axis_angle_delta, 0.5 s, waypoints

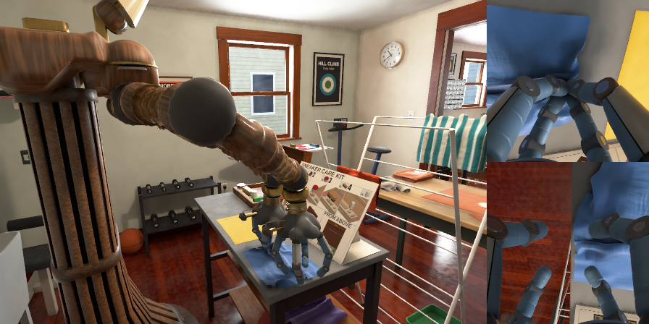R 462 -582 50, -1 -17 -98, 76 64 -12, 78, tips 0 -48 179, 49 0 179, 0 49 179, -49 0 179. L 477 -373 28, 1 17 -99, -65 75 12, 5, tips 0 9 179, 10 -1 177, 1 -16 178, -8 -1 182. Base. Camera -6 -1088 539, 47 86 -22, 87 -49 -3

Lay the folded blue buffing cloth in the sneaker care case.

right position: 0.0 0.0 -0.7; gripper: 7.8; thumb: 0.0 0.0 0.0; index: 0.1 0.0 0.0; middle: 0.0 0.0 0.0; ring: 0.0 0.0 0.0
left position: 0.0 1.1 0.3; gripper: 7.8; thumb: 0.0 3.9 0.0; index: 3.9 0.2 0.3; middle: -0.1 -3.4 0.1; ring: -4.0 0.1 -0.3
base: 0.0 0.0 0.0
